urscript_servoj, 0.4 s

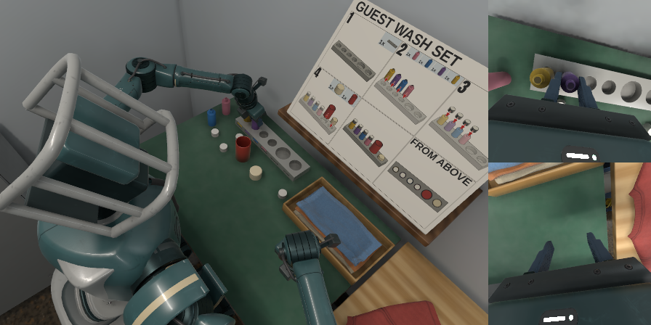R joints 112 78 -108 140 -92 84 -119, 328 -275 122, 17 0 -99, 0 -100 0, 64. L joints 86 40 -93 82 74 -69 46, 607 224 62, 35 -1 -94, 0 -100 1, 30. Torso joints 278. Base. Camera 41 -383 939, 38 45 -81, 79 -61 4
servoj([1.9627, 1.3579, -1.8862, 2.4359, -1.6125, 1.4686, -2.0696]) # right
rq_move(106) # right
servoj([1.5071, 0.6964, -1.6208, 1.4342, 1.2842, -1.2092, 0.7949]) # left
rq_move(184) # left
set_torso([0.278])
set_base([0.000, 0.000, 0.0000])

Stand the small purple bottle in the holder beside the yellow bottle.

servoj([1.5075, 0.6964, -1.6196, 1.4338, 1.2864, -1.2114, 0.7934]) # left
rq_move(150) # left
